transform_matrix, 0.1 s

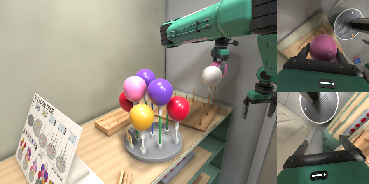R 202 -101 122, 0 0 -100, 50 87 0, 110. L 482 -162 272, 0 1 -100, -88 48 1, 84. Base. Camera -136 722 569, 80 -45 -39, -51 -86 -5
right matrix: -0.866 0.501 0.002 0.202 0.501 0.866 0.000 -0.101 -0.002 0.001 -1.000 0.122; gripper: 0.110
left matrix: -0.480 -0.877 0.000 0.482 -0.877 0.480 0.012 -0.162 -0.011 0.006 -1.000 0.272; gripper: 0.084
base: 0.000 0.000 0.000

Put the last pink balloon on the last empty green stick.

right matrix: -0.866 0.501 0.002 0.202 0.501 0.866 -0.002 -0.100 -0.003 -0.001 -1.000 0.122
left matrix: -0.480 -0.877 0.000 0.483 -0.877 0.480 0.012 -0.162 -0.010 0.006 -1.000 0.286; gripper: 0.082
